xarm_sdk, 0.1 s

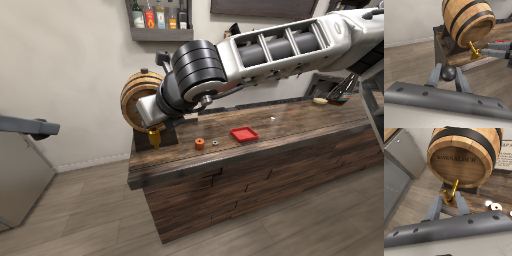R 439 -13 181, 66 36 -66, 47 -88 -1, 34. L 392 181 226, 66 -37 -66, -50 -87 -1, 32. Base. Head -17 33. Camera 126 -26 351, 80 -24 -54, -29 -96 0
right.set_servo_cartesian([438.5, -12.5, 180.7, -179.5, -48.9, 27.5])
right.set_gripper_position(261)
left.set_servo_cartesian([391.6, 181.0, 226.1, -179.4, -49.0, -30.3])
left.set_gripper_position(250)
base.move(0.0, 0.0, 0.0)
head.move(-16.7, 32.9)

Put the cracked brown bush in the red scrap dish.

right.set_servo_cartesian([445.0, -8.2, 172.7, -179.5, -49.1, 27.5])
left.set_servo_cartesian([391.2, 181.0, 226.4, -179.4, -49.0, -30.2])
left.set_gripper_position(175)
